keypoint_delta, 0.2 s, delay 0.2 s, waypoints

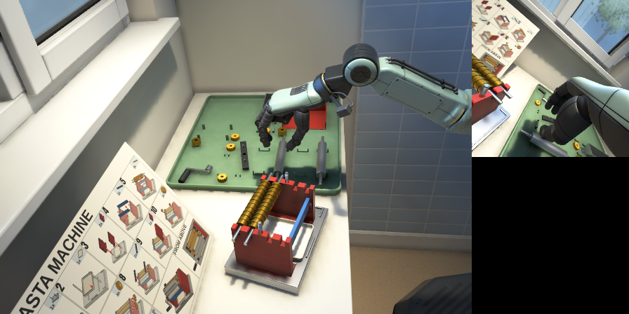R 41 583 849, -23 97 8, -94 -25 24, 36, tips 19 29 149, 31 84 150, 8 84 150, -13 48 80. Base. Camera 720, -7 59 81, 99 11 0

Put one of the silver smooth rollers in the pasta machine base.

R479551587546494485558520477t500502500i500496500m500496500r500500500 B499500500
